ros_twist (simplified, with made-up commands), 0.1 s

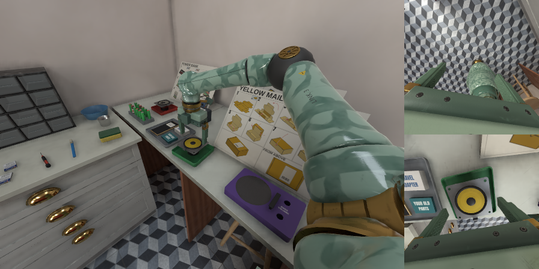R 582 -389 912, 1 0 -100, -99 -14 0, 110. L 239 479 957, 1 0 -100, 57 -82 1, 110. Base. Head -44 34. Camera 187 -61 1264, 60 -58 -56, -69 -72 0

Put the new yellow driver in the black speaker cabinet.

right_twist: {linear: {x: 0.003, y: -0.003, z: -0.016}, angular: {x: 0.00, y: 0.00, z: 0.00}}
right_gripper: {position: 0.110}
left_twist: {linear: {x: 0.000, y: 0.000, z: 0.000}, angular: {x: 0.00, y: 0.00, z: 0.00}}
left_gripper: {position: 0.110}
cmd_vel: {linear: {x: 0.000, y: 0.000}, angular: {z: 0.00}}
head: {pan: 0.00, tilt: 0.00}
